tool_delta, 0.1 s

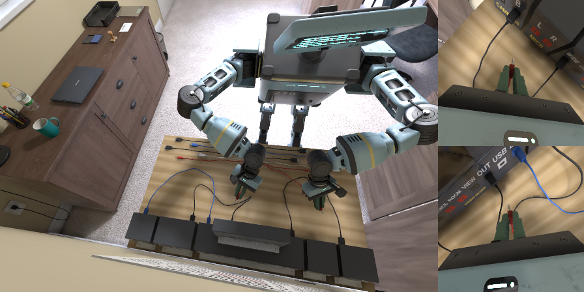R 13 835 250, -30 87 -40, -81 -1 58, 10. L 320 835 201, 18 87 -46, -94 1 -34, 10. Base. Camera 932, -7 86 50, 100 8 0

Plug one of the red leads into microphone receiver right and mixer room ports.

R506460503509500486490 L512523508490500516490 B500500500
